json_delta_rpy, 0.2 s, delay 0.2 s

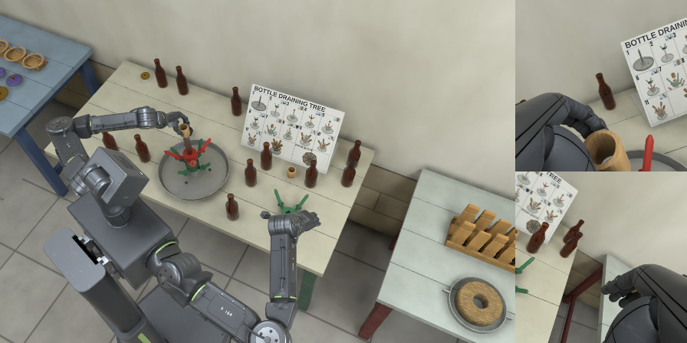R 440 -330 436, 0 0 -100, 100 0 0, 81, tips 13 -10 103, 18 89 104, 3 90 105, -11 90 102, -24 88 86. L 497 319 309, 19 -33 -93, -89 -46 -2, 31, tips 12 -17 105, 20 -60 105, 5 -62 105, -9 -36 47, -18 -35 43. Base. Camera -83 -683 1727, 38 39 -84, 70 -71 -1

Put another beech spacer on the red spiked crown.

{"left": {"position": {"x": -0.2, "y": 0.4, "z": -5.0}, "grip": 0.20}}
